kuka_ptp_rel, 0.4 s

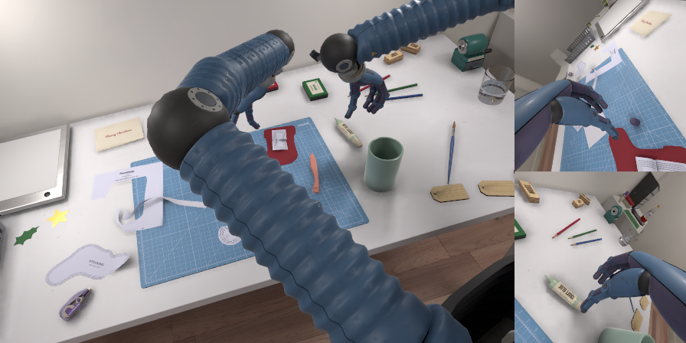R joints 121 28 -117 100 -85 103 -22, 735 -159 107, 0 5 -100, -6 -100 -5, 49, tips 15 9 144, 23 74 142, 6 74 142, -11 75 138. L joints 122 16 -124 79 95 -98 143, 852 127 111, 0 0 -100, -2 -100 0, 45, tips 15 -12 144, 23 -71 142, 6 -72 142, -10 -72 138. Torso joints 232. Camera 102 472 850, 60 -29 -74, -52 -85 -9

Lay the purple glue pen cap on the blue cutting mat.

END
